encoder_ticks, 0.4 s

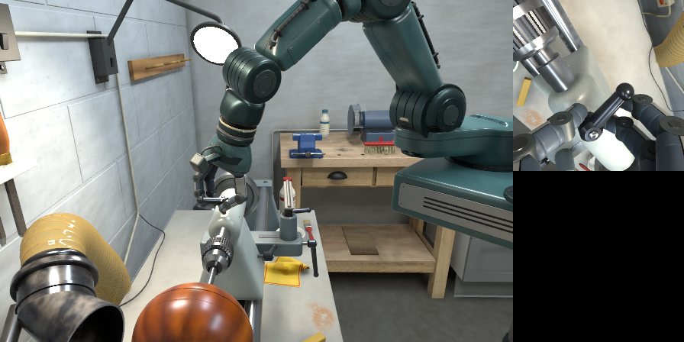R joints -58 -12 27 101 -23 41 66, 329 465 383, 31 12 -94, 89 30 34, 12, tips 0 -16 120, 10 17 124, -10 4 122. Torso joints 899. Camera -148 791 643, 71 -62 -34, -67 -74 -3
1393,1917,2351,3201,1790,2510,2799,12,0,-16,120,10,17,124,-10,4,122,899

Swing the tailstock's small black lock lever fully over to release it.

1454,1861,2311,3260,1837,2437,2566,0,0,14,103,10,-12,110,-10,-23,106,899
